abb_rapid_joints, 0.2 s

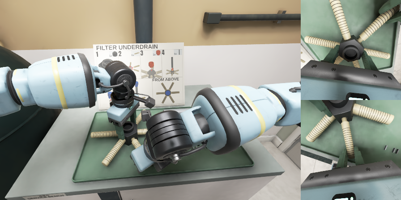R joints 125 24 -99 123 -110 75 -107, 438 -21 35, 32 17 -93, 49 -87 1, 21. L joints 130 14 -102 81 -79 82 124, 551 40 54, 0 0 -100, -86 52 0, 68. Torso joints 374. Base. Head -6 37. Camera 213 -9 430, 80 -8 -60, -10 -100 0
T_ROB_R: MoveAbsJ [125.3,24.4,-98.8,122.9,-109.8,75.1,-107.2], vmax, fine, tool0;
T_ROB_R: g_MoveTo 20.6;
T_ROB_L: MoveAbsJ [129.8,14.2,-102.1,81.2,-78.6,82.2,124.1], vmax, fine, tool0;
T_ROB_L: g_MoveTo 67.5;
Set_torso [374.0];
Set_base [0.0,0.0,0.0];
Set_head [-5.7,36.7];

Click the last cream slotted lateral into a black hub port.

T_ROB_R: MoveAbsJ [125.1,23.6,-98.7,120.9,-109.5,74.7,-108.4], vmax, fine, tool0;
T_ROB_R: g_MoveTo 12.5;
T_ROB_L: MoveAbsJ [129.6,14.2,-102.3,81.3,-78.9,81.9,124.1], vmax, fine, tool0;
T_ROB_L: g_MoveTo 56.5;
